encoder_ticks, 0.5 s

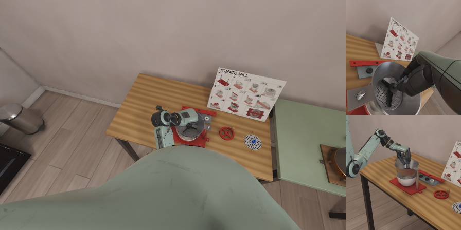R joints -23 -3 115 -48 -93 62, 523 10 182, 14 -20 -97, 61 -75 24, 3, tips 19 40 149, 21 70 150, 8 54 76, -14 52 68. Torso joints 776. Camera 97 15 941, 51 11 -85, 22 -98 0
1789,2017,3356,1497,992,2755,3,19,40,149,21,70,150,8,54,76,-14,52,68,776

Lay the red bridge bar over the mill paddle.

1789,2021,3369,1496,981,2743,15,19,31,149,20,81,150,8,53,86,-14,48,78,776
